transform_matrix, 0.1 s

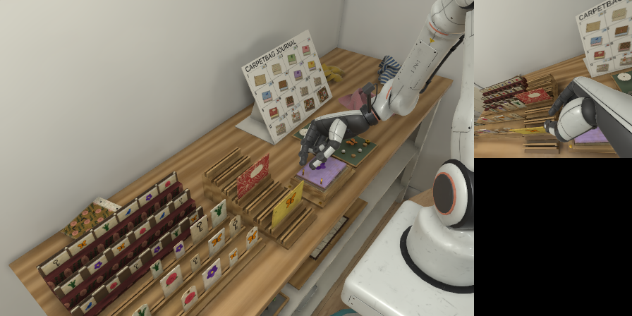R 452 -107 954, -2 83 -55, 95 -15 -26, 3, tips 22 48 176, 22 84 178, 9 62 105, -14 57 94, -30 55 84. Base. Camera 62 594 1634, 53 -55 -65, -74 -67 -3
matrix: 0.302 0.953 -0.025 0.452 0.532 -0.147 0.834 -0.107 0.791 -0.265 -0.552 0.954; gripper: 0.003; thumb: 0.022 0.048 0.176; index: 0.022 0.084 0.178; middle: 0.009 0.062 0.105; ring: -0.014 0.057 0.094; little: -0.030 0.055 0.084
base: 0.000 0.000 0.000

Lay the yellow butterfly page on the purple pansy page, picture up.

matrix: 0.192 0.980 0.054 0.444 0.566 -0.155 0.810 -0.078 0.802 -0.125 -0.584 0.953; gripper: 0.004; middle: 0.008 0.062 0.105; little: -0.030 0.056 0.084
